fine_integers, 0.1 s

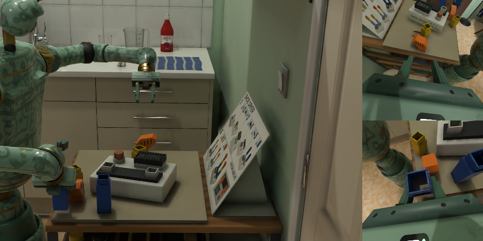R 371 -310 95, -11 69 -72, 99 16 0, 41. L 494 307 176, 11 -77 -63, -99 -14 0, 48. Base. Camera 868 -1567 794, -11 93 -35, 99 13 2
37076,-31014,9497,-16096,-18844,-6454,4070,49420,30666,17596,18276,-15793,8733,4751,0,0,0

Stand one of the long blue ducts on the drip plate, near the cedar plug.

37086,-31025,10029,-16138,-18808,-6475,3032,49416,30676,17600,18274,-15793,8734,4751,-3,-10,-1
